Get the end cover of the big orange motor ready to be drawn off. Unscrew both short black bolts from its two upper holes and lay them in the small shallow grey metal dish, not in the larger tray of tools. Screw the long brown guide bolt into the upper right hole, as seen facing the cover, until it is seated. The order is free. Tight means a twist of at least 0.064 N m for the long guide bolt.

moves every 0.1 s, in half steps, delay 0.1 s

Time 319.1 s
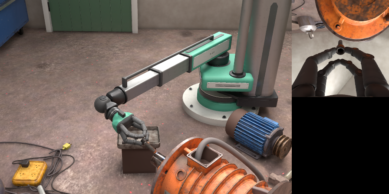C531 R491704513567517428574483565015t518485645i518516646m482504646r482495646e467693575

hold
R500500500500500498500
hold
R498500502
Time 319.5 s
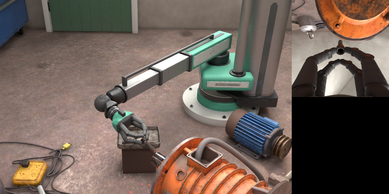C531 R491703513567517428574482565015t518485645i518516646m482504646r482495646e467693575

R493500513500502500500
R487502526500506502500
R478504541500510502500
R472506555502512502500
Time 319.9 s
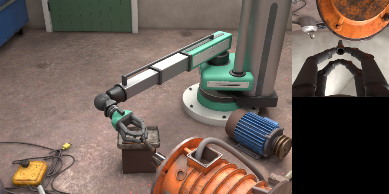C531 R490704516566518427575482563015t518485645i518516646m482504646r482495646e466693579

R470510572504516504500
R467514586505520506500
R472516594507520505500
R478520595507520505500t501520491
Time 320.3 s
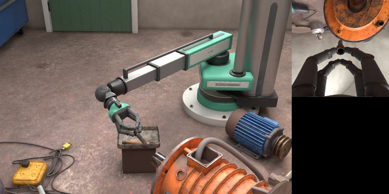C531 R483706531556522420583483553015t518485645i518516646m482504646r482495646e467693597

R488524594509520509500
R498526593511518511500
R506528592511518511500
R516534589513516513500
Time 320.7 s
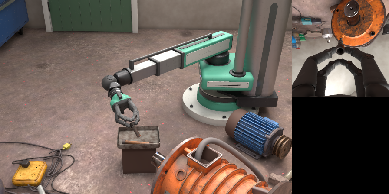C531 R480711552542530414591485539016t519484646i518516646m482504646r482495646e473693620

R528538585516514514500
R537540580518512514500
R547540575518510514500
R550540569518506516500
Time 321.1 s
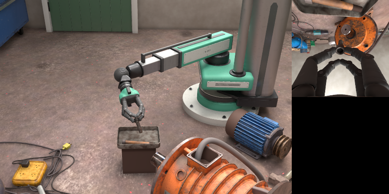C531 R485719571528543414596491527016t519484646i518516646m482504646r482495646e488693638

R549536557518502514500
R541532546515502512500
R532524533511500509500
R525516521509500505500
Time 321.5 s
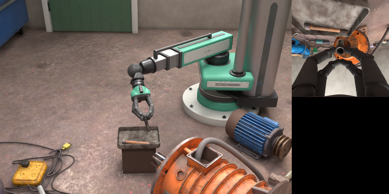C531 R495727584520557420597498523016t519484646i518516646m482504646r482495646e503693648

R513508511
hold
R500500500500498500500
hold
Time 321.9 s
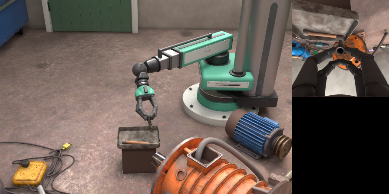C531 R499730587518560422597500523016t519484646i518516646m482504646r482495646e507693650

hold
hold
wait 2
R501508494504500502500
R504514485508500503500
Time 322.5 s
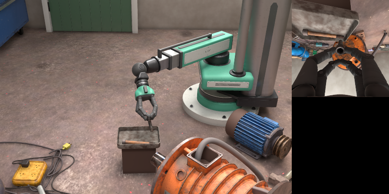C531 R499730587519561423597500524016t519484646i518516646m482504646r482495646e507693650

R506522479515500504500
R505530475519502504500
R506532477521500506500
R504532485521500506500t499521490i501467481
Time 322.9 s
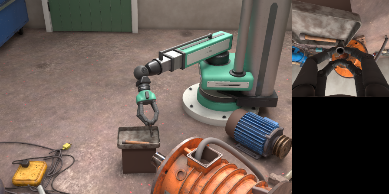C531 R500736582517570430597500523016t519484646i518516646m482504646r482495646e508693643

R500526500519500504500i501467481
R496522515517500504500i501467481
R496522517517500504500i501467481
R498522514519500504500i501467481
